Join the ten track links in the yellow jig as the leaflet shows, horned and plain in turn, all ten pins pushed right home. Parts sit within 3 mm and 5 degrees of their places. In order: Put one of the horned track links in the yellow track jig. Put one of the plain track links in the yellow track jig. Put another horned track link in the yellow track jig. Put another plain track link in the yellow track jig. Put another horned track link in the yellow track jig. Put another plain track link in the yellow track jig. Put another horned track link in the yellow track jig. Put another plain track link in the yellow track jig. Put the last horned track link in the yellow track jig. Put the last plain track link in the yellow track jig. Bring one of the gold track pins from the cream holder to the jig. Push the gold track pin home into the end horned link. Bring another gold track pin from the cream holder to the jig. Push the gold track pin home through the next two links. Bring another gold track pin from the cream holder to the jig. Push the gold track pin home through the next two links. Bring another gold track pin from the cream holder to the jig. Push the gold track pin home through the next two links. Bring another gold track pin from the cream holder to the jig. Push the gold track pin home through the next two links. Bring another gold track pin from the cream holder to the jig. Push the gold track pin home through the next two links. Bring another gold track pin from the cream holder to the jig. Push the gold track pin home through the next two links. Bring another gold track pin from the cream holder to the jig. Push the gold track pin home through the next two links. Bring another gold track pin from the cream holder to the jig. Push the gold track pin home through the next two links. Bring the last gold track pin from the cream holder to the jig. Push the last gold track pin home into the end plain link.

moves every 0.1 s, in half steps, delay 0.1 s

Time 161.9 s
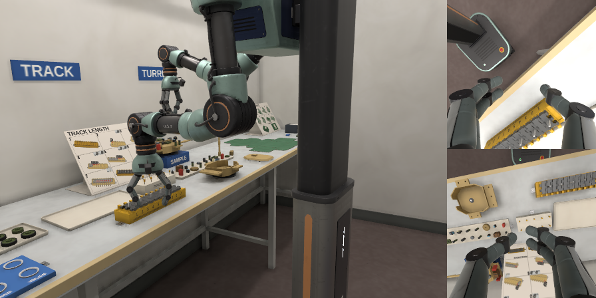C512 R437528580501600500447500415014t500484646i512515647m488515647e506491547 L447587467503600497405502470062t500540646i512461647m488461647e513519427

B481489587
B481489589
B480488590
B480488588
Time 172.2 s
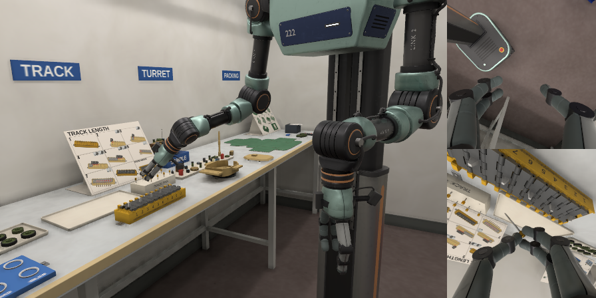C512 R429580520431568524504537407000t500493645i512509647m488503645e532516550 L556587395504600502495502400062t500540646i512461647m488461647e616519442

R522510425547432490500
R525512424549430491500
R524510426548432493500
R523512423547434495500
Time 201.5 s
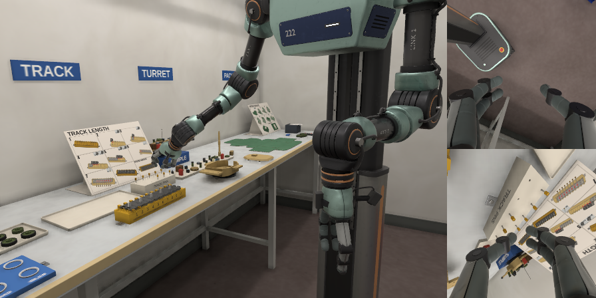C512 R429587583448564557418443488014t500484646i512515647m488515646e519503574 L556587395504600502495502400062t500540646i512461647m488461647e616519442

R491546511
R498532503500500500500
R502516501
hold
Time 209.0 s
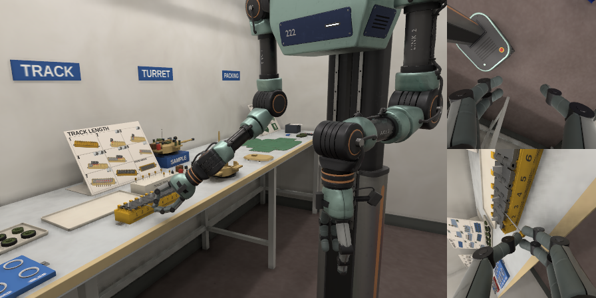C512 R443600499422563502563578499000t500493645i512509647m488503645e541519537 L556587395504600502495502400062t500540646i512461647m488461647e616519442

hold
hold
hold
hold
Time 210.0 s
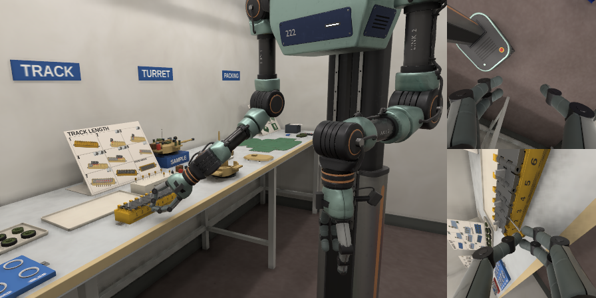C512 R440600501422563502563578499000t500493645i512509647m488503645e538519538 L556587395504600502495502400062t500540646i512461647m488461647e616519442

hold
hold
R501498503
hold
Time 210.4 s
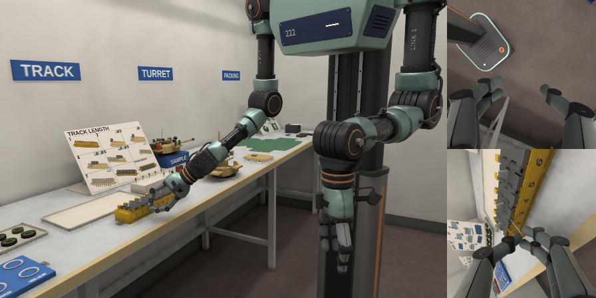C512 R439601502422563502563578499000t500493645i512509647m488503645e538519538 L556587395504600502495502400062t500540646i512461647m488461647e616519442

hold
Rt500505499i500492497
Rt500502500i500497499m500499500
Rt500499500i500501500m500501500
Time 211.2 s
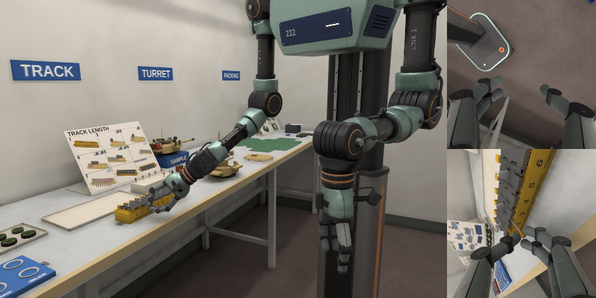C512 R438601502422563502563578499003t500489645i512512647m488506645e538519539 L556587395504600502495502400062t500540646i512461647m488461647e616519442

Ri500503500m500507502
Rt500497501m500506502
Rm500504501
R504498500
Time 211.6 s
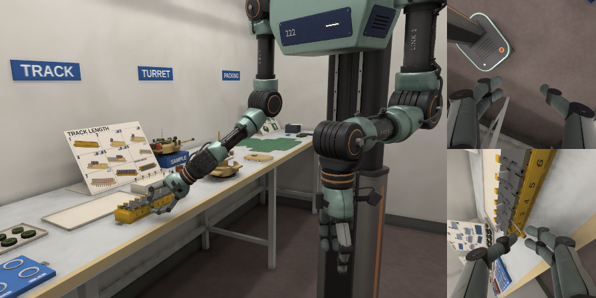C512 R438601502422563502563578499013t500484645i512515647m488513646e538519539 L556587395504600502495502400062t500540646i512461647m488461647e616519442

R512498495506496501500
R521498487516488500500m500501500
R521496480531474499500
R517494475547462499500
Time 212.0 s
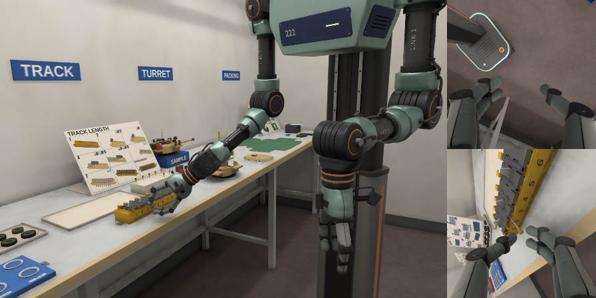C512 R442600499422563502563577514014t500484646i512515647m488515646e540519537 L556587395504600502495502400062t500540646i512461647m488461647e616519442

R507494479554456499500
R504496486551458499500
R500498496532474500500
R500500500514490499500
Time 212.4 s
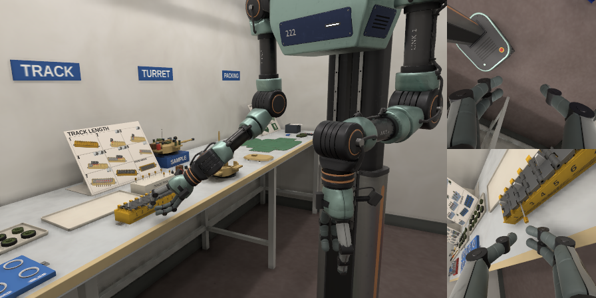C512 R442600496422563502554565554014t500484646i512515647m488515646e541519535 L556587395504600502495502400062t500540646i512461647m488461647e616519442

hold
hold
hold
R498496503
R492496507497500501500
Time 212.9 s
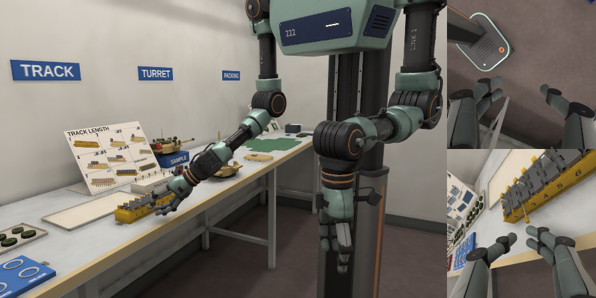C512 R442600496423563503554564555014t500484646i512515647m488515646e540519535 L556587395504600502495502400062t500540646i512461647m488461647e616519442

R488496509
R488496509
R484496512
R480496514
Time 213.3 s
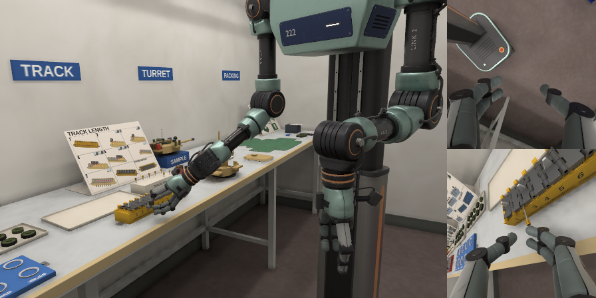C512 R440599497422563502554565554014t500484646i512515647m488515646e539519536 L556587395504600502495502400062t500540646i512461647m488461647e616519442

R481496512
R479494513
R475496516
R475498516
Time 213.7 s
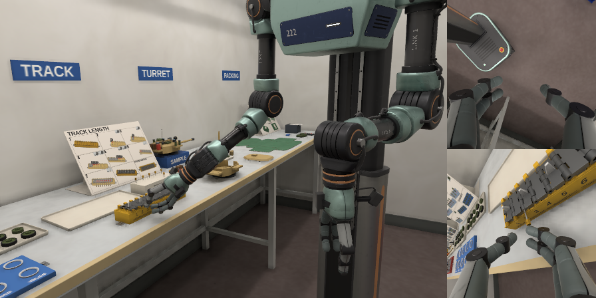C512 R437599499423563502554565554014t500484646i512516647m488515646e537519537 L556587395503600502495502400062t500540646i512461647m488461647e616519442

R475498516i500499500
R478498515
R479498513
R481496512
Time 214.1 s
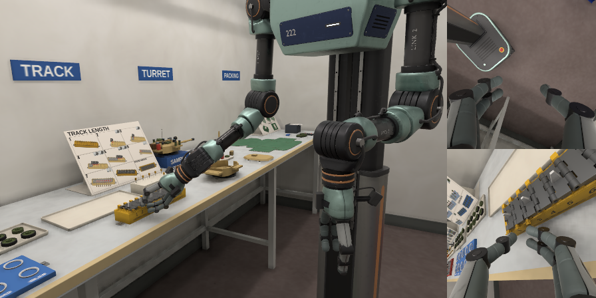C512 R434600501423564502554564554014t500484646i512515646m488515646e534519538 L556587395504600502495502400062t500540646i512461647m488461647e616519442

hold
hold
Ri500499501
hold
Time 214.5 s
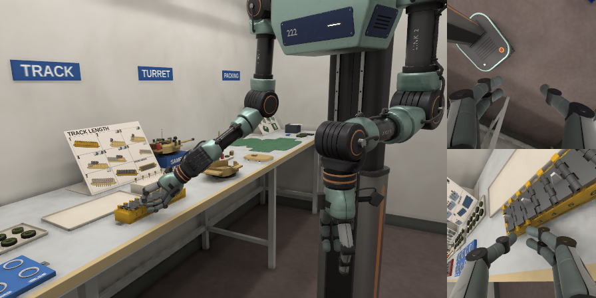C512 R434599501423564502555564553014t500484646i512516646m488515646e534519538 L556587395503600502495502400062t500540646i512461647m488461647e616519442

R486496508
R499492502
R510482494
R514450499496504502500i500498501
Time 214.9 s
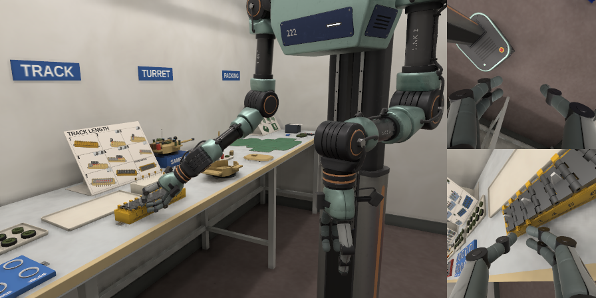C512 R434598501423563502554564554014t500484646i512516647m488515646e535519538 L556587395503600502495502400062t500540646i512461647m488461647e616519442

R512418511488512500500i500499500
R507418536472532500500
R506442559455550502500i500500499
R503470571447560504500
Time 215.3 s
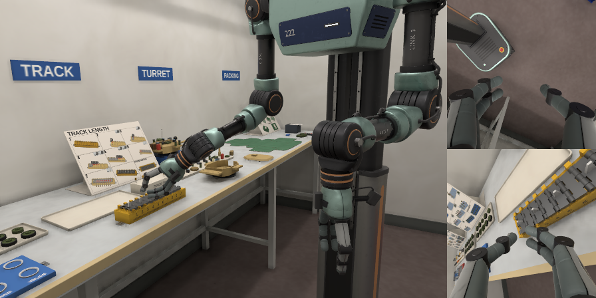C512 R436584507423564506563572529013t500484646i512514647m488515646e540517548 L556587395504600502495502400062t500540646i512461647m488461647e616519442

R499486573446564506500i500501500
R498496572446564506500
R499498573448566507500
R502496573448566510500
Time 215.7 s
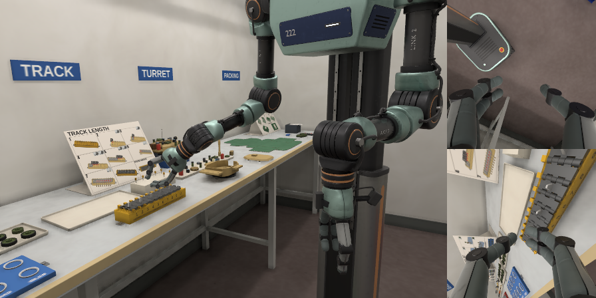C512 R436582521425565515561576477014t500484646i512515647m488515646e538514557 L556587395504600502495502400062t500540646i512461647m488461647e616519442

R503496571449564512500
R503496571447566516500
R503496571449566517500
R502496573451564518500
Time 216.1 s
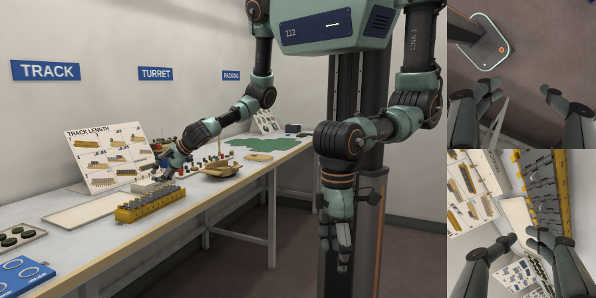C512 R436582536429566525531562428014t500484646i512515647m488515646e535511566 L556587395504600502495502400062t500540646i512461647m488461647e616519442

R500496572451564520500
R502496573451566520500
R501496570452566523500
R501496570454566524500
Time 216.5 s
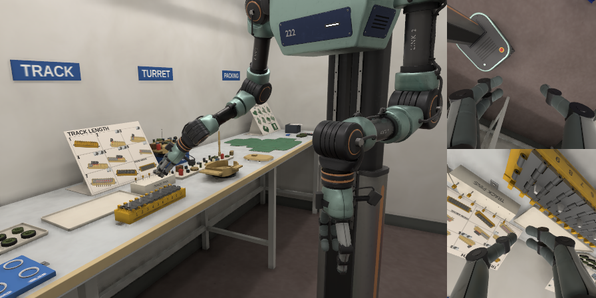C512 R436581551433566534484533407014t500484646i512515647m488515646e532505574 L556587395504600502495502400062t500540646i512461647m488461647e616519442

R502496573455566527500
R502496573458564529500
R502496573457566531500
R501496570458566533500
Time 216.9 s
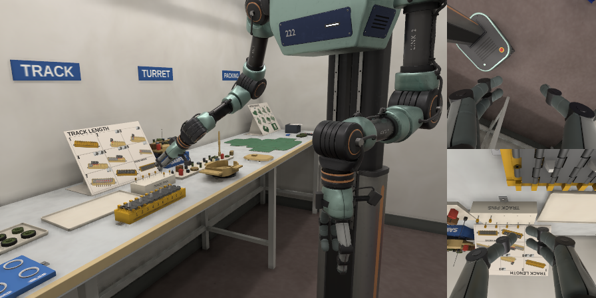C512 R436581569439566545435491425014t500484646i512515647m488515646e527500581 L556587395504600502495502400062t500540646i512461647m488461647e616519442

R501498570459564534500
R503498571460564537500
R500500572462564538500
R495518569468556535500
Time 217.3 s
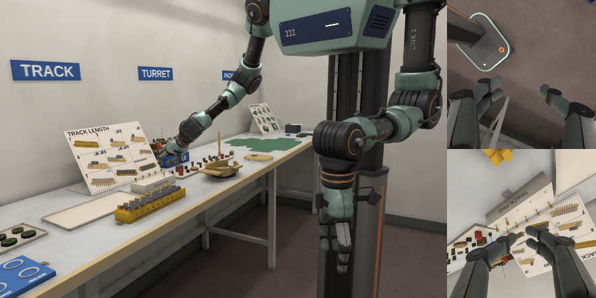C512 R436581582444565552417460461014t500484646i512515647m488515646e523495585 L556587395504600502495502400062t500540646i512461647m488461647e616519442

R488540560475542527500
R486554540487524515500
R486556524
R491546511
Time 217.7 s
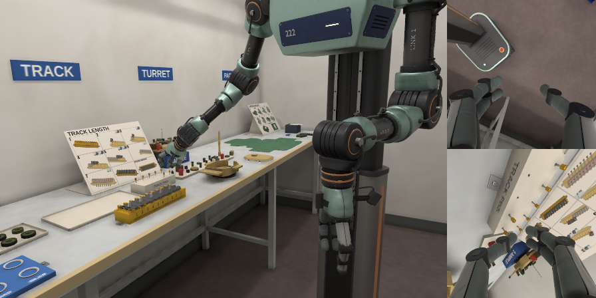C512 R433590593448564557419442490014t500484646i512515647m488515646e520501578 L556587396504600502495502400062t500540646i512461647m488461647e616519442

R498532503
R502516501
hold
hold
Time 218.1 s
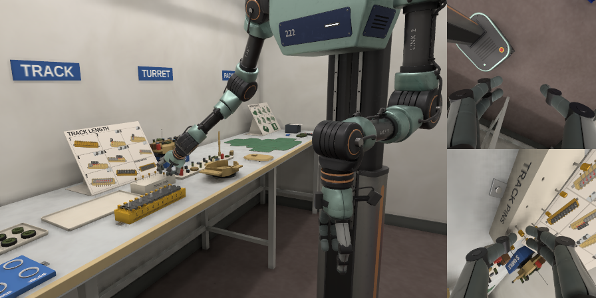C512 R432596594448564557419443490014t500484646i512515647m488515646e519504574 L556587395504600502495502400062t500540646i512461647m488461647e616519442

R501498498
hold
hold
hold
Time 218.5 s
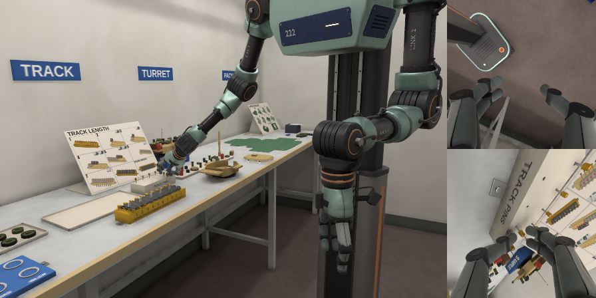C512 R432596594448564557419443490014t500484646i512515647m488515646e519504574 L556587395504600502495502400062t500540646i512461647m488461647e616519442

hold
hold
R503496499
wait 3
Rt500505500i500495500m500495500
hold
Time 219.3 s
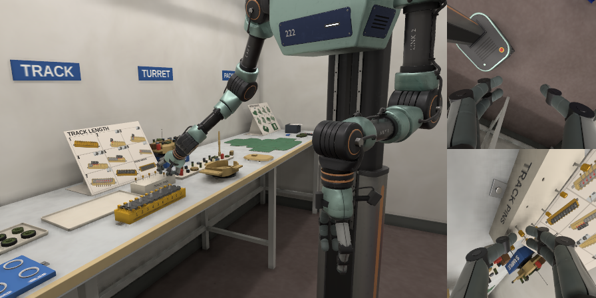C512 R432596594448564557419443490012t500485646i512514647m488514646e519504574 L556587395504600502495502400062t500540646i512461647m488461647e616519442

Rt500505500i500495500
Rt500505500i500494500m500495500
Rt500505500i500494500m500495500
Rt500505500i500499500m500495500
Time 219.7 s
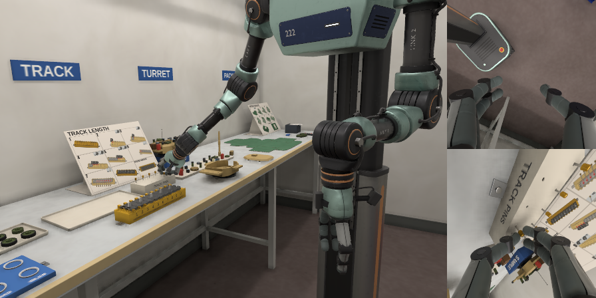C512 R432596594448564557419443490001t500490646i512509648m488508647e519504574 L556587395504600502495502400062t500540646i512461647m488461647e616519442

Rt500502499i500497499m500499500
Rt500504497i500494497m500499498
Rt500507496i500491496m500497498
Rt500509496i500490496m500496498
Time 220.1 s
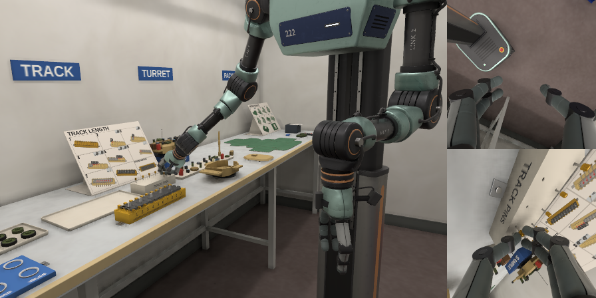C512 R432596594448564557419443490000t500492645i512509647m488505645e519504574 L556587395504600502495502400062t500540646i512461647m488461647e616519442

R503484499t500508497
R503460499
R502432501
R502410501i500490496m500498499
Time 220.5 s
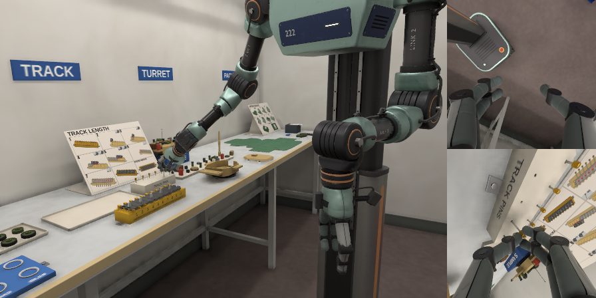C512 R432589594448564557419443490000t500493645i512509647m488504645e520499580 L556587395504600502495502400062t500540646i512461647m488461647e616519442

R506408485506490494500
R512428459515470481500
R515454435524452470500
R517484422532442465500
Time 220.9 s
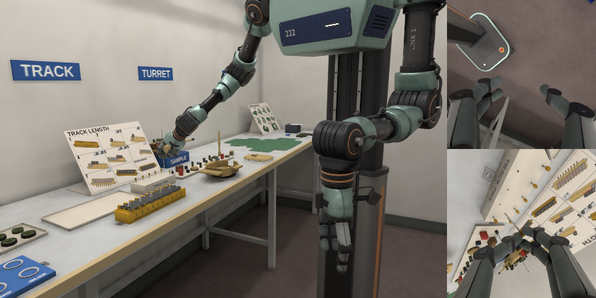C512 R434574585444565551417458463000t500493645i512509647m488503644e519488591 L556587396504600502495502400062t500540646i512461647m488461647e616519442

R519502414536436465500
R519508414537434468500
R519510411539432469500
R517510415539434472500
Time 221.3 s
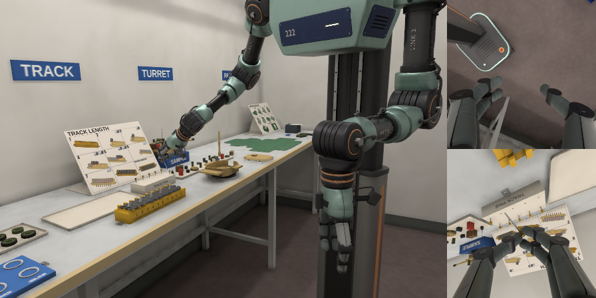C512 R437576567438567541439492421000t500493645i512509647m488503644e526495586 L556587395504600502495502400062t500540646i512461647m488461647e616519442

R519510411541430473500
R519510414542430476500
R518510413542430478500
R517508415543432481500
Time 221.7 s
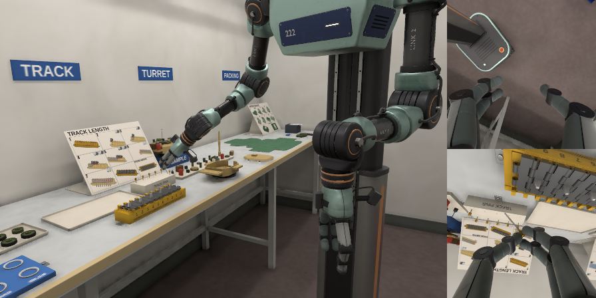C512 R440578550433568530478521405000t500493645i512509647m488503644e534503578 L556587395504600502495502400062t500540646i512461647m488461647e616519442

R519510414545432482500
R518510416546432485500
R518510413546430487500
R518510416547432490500
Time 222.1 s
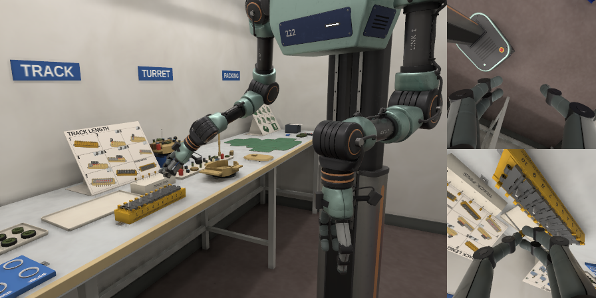C512 R444581530429568517533554422000t500493645i512509647m488503644e542510567 L556587395504600502495502400062t500540646i512461647m488461647e616519442

R518510416548432493500
R519512414550430494500
R517516415550432497500
R516524417548434500500
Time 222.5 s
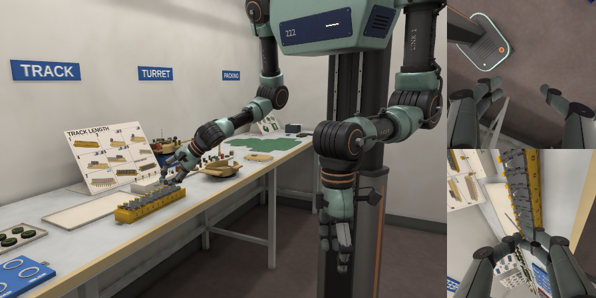C512 R447584514426567507560571463000t500493645i512509647m488503644e548514555 L556587395504600502495502400062t500540646i512461647m488461647e616519442

R514542432541444501500
R507560456527462502500
R502566480513480501500
R500560496
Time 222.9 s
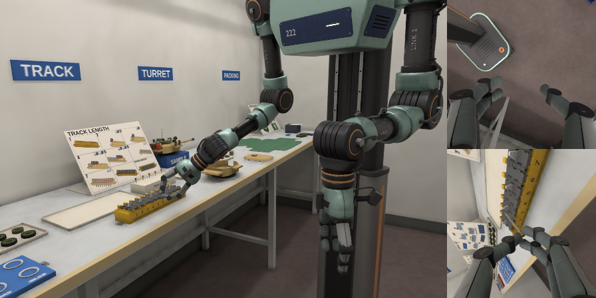C512 R448596503425566499566575498000t500493645i512509647m488503644e548517545 L556587395504600502495502400062t500540646i512461647m488461647e616519442

R500540500
R501518503
hold
hold
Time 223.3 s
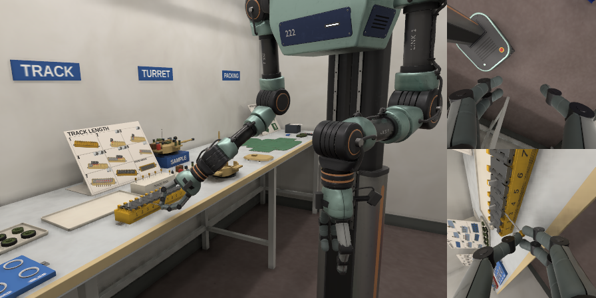C512 R448600503425566499566575498000t500493645i512509647m488503644e546518543 L556587395504600502495502400062t500540646i512461647m488461647e616519442

hold
hold
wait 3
R501500503t500506497i500489495
hold
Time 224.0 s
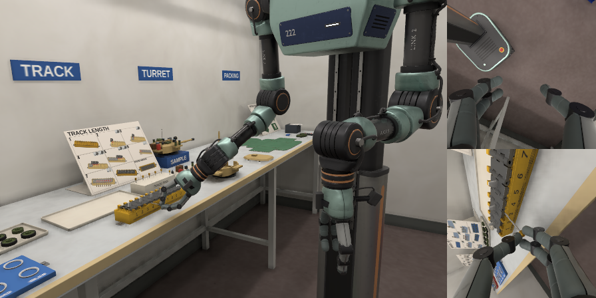C512 R448600503425566499566575498000t500493645i512509647m488503644e546518543 L556587395504600502495502400062t500540646i512461647m488461647e616519442

hold
hold
hold
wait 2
R502498501501502503500
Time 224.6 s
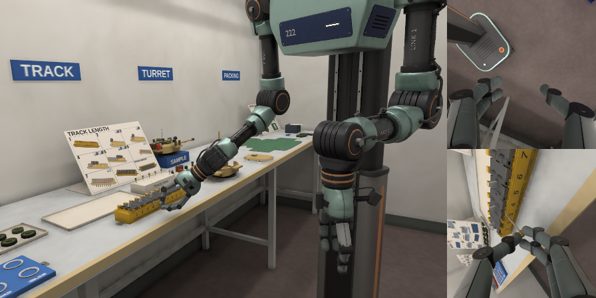C512 R448600503425566499566575498000t500492645i512508647m488503644e546518543 L556587395504600502495502400062t500540646i512461647m488461647e616519442

R501498503504504505500
R499500502504502505500
R496500502
R495498504
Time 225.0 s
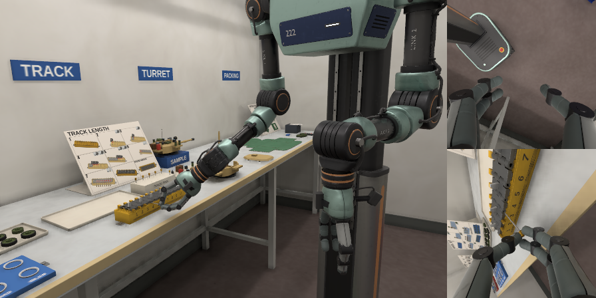C512 R448601504423564501564577499000t500492645i512508647m488503644e545518542 L556587395504600502495502400062t500540646i512461647m488461647e616519442

R497498505
R497498505
R497498505
hold
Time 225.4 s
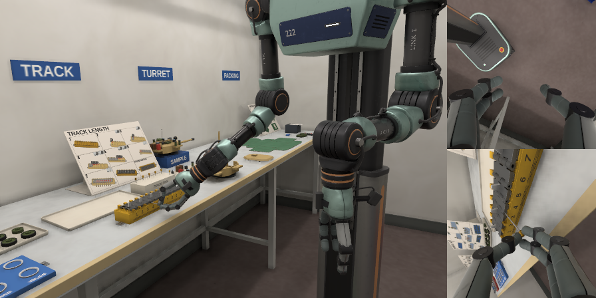C512 R446600505423564501564577499000t500492645i512508647m488503644e545518543 L556587395504600502495502400062t500540646i512461647m488461647e616519442

R500498500
hold
hold
hold
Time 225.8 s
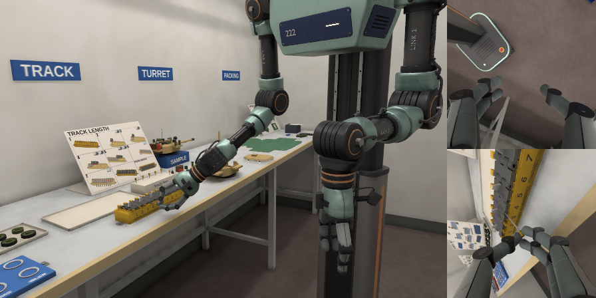C512 R446600505423564501564577499000t500492645i512508647m488503644e544518543 L556587395504600502495502400062t500540646i512461647m488461647e616519442

R494498506
R487500511
R483500513
R484498512
R489498507
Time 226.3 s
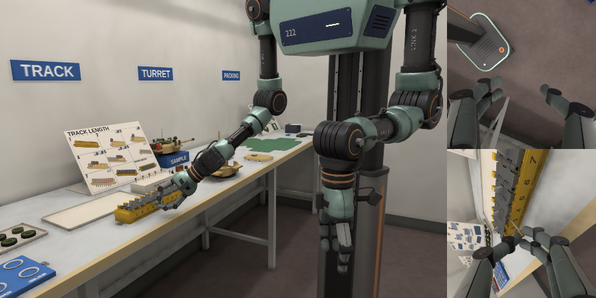C512 R444601507423564501564577499000t500492645i512508647m488503644e542518544 L556587395504600502495502400062t500540646i512461647m488461647e616519442

R495498504
R499498502
hold
hold
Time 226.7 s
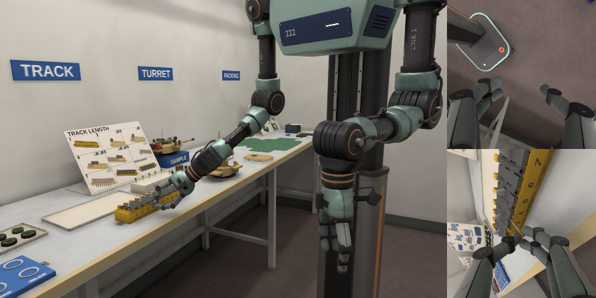C512 R442601507423564501564577499000t500493645i512508647m488503644e541518544 L556587395504600502495502400062t500540646i512461647m488461647e616519442

hold
Rt500503499i500495498m500499500
Rt500499500i500499500m500499500
Rt500498500i500501500m500502500
Rt500497500i500503500m500503500
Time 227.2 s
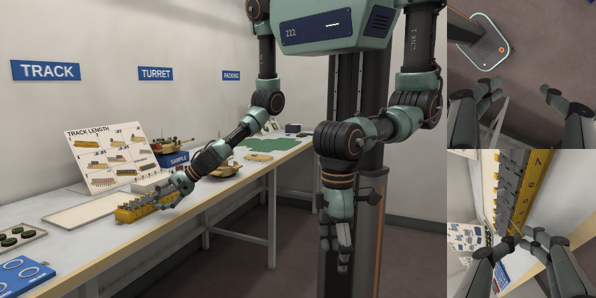C512 R442601507423564501564577499000t500491645i512510647m488503644e541518544 L556587395504600502495502400062t500540646i512461647m488461647e616519442

Rt500496500i500504500m500505500
Rt500494500i500506499m500507501
Ri500504499m500508501
Rm500507502
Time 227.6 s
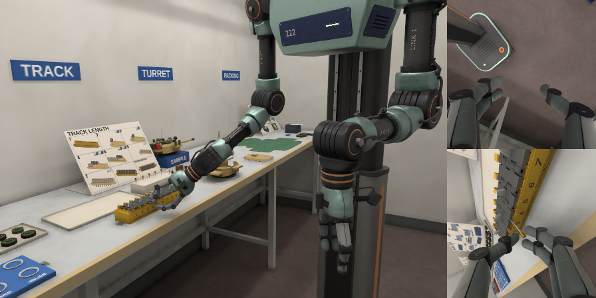C512 R442601507423564501564577499011t500485645i512515646m488511645e541518544 L556587395504600502495502400062t500540646i512461647m488461647e616519442

hold
Rt500499500m500503501
R506498497502498501500
R516498493509494501500
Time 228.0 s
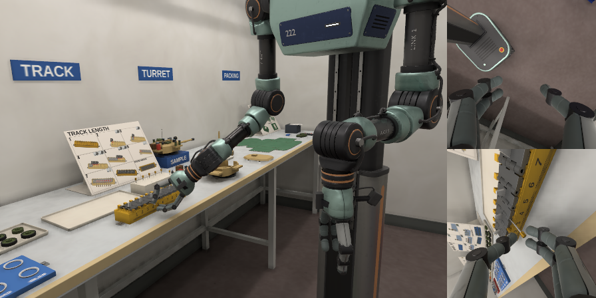C512 R442601507423564501564577499014t500484645i512515646m488514646e541518544 L556587395504600502495502400062t500540646i512461647m488461647e616519442

R521498484523482500500
R517494478539468500500
R511494476551458499500
R504496481556454500500
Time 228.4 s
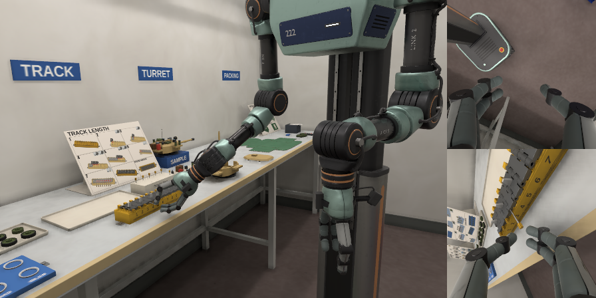C512 R446600502423564501560571537014t500484645i512515646m488515647e544518541 L556587395504600502495502400062t500540646i512461647m488461647e616519442

R502498489544462500500
R502498497523480500500
R502498501
hold
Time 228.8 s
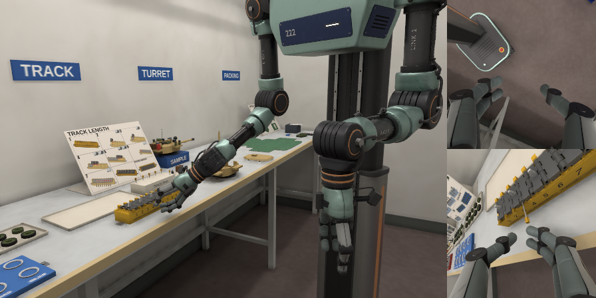C512 R446600501423564501554564555014t500484645i512515646m488515647e544518540 L556587395504600502495502400062t500540646i512461647m488461647e616519442

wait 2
R496500502
R491500504
R489498507
R488498509
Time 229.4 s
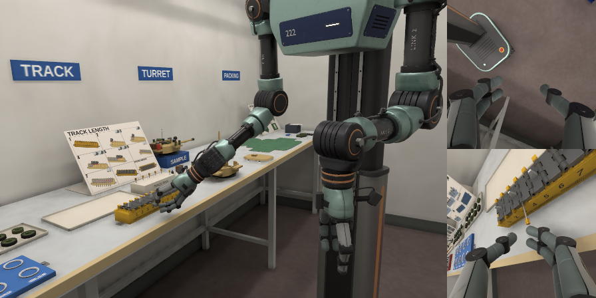C512 R444600502423564501554564555014t500484645i512515646m488515647e542518540 L556587395504600502495502400062t500540646i512461647m488461647e616519442

R489498512i500499500
R485496514i500500501
R481494517
R479496516
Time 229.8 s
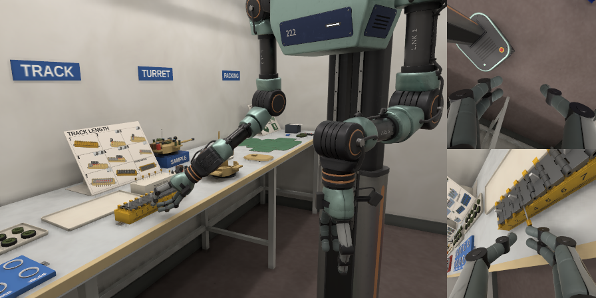C512 R442600504423564501554564554014t500484645i512515646m488515647e541518542 L556587395503600502495502400062t500540646i512461647m488461647e616519442

R478496515
R476498518
R480500514
R484498512
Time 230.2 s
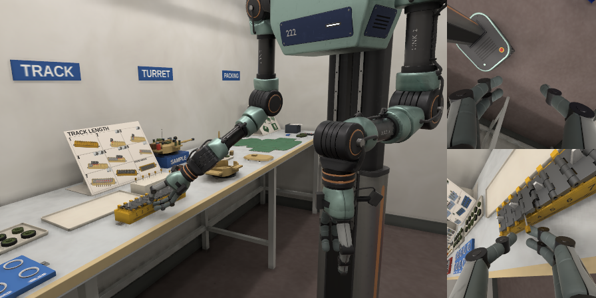C512 R438600506423564501554564555014t500484645i512516647m488515647e537518543 L556587395504600502495502400062t500540646i512461647m488461647e616519442

R489496507
R492496507
R494498506i500499500
hold
